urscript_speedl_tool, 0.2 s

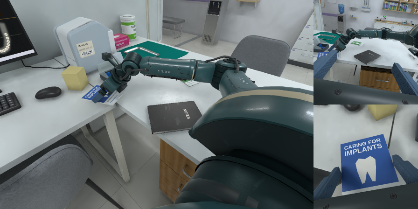R -223 359 509, -68 70 22, 31 0 95, 104. L -273 161 79, 64 7 77, 76 11 -64, 110. Camera 1215, 0 64 77, 100 0 0

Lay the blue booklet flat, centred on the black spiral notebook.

speedl(in_tool([-0.158, 0.014, -0.174, 0.25, 0.00, -0.26]), a=5) # right
rq_move(38) # right
speedl(in_tool([0.000, 0.000, 0.000, 0.00, 0.00, 0.00]), a=5) # left
rq_move(0) # left
